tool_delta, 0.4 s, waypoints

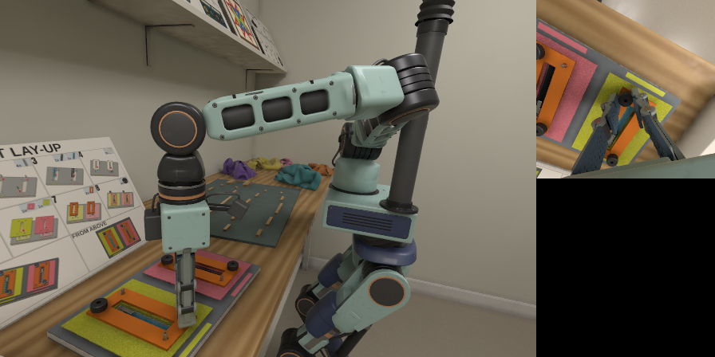R -112 308 364, 1 100 1, 39 1 -92, 23. Base. Camera 359, 2 24 97, 100 -6 0

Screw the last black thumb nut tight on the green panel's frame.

R500500505500500512513 B500500500
